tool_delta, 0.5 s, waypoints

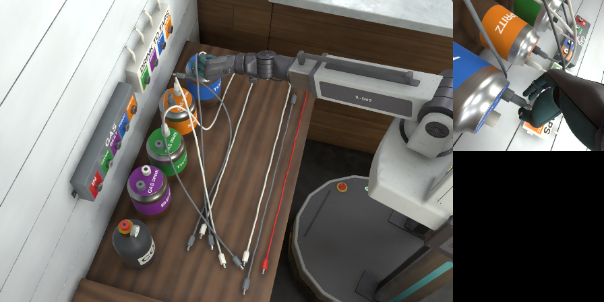R -90 1169 998, -70 18 69, -70 0 -71, 25, tips 16 27 122, 23 67 123, 6 67 123, -9 32 78, -18 32 70. Base. Camera 2155, 0 87 49, 100 0 0

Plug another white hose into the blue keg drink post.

R496481462486489473501t500499500i501502500m499502500r500500500l500500501 B501500500
